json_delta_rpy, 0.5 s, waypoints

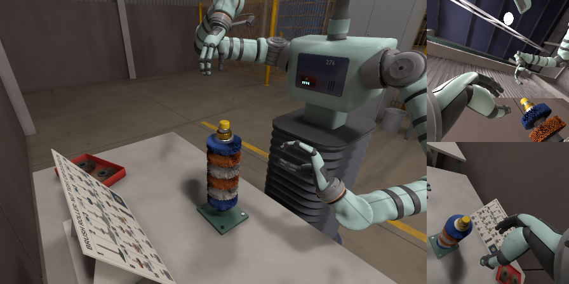R 496 -104 463, 0 0 -100, 94 34 0, 60, tips 12 3 104, 20 76 105, 6 76 105. L 472 155 291, 37 -93 0, 0 0 -100, 29, tips 13 -19 105, 21 -60 105, 6 -60 105. Base. Camera 914 438 585, -54 -70 -46, -79 61 0

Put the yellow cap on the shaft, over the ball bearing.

{"done": true}
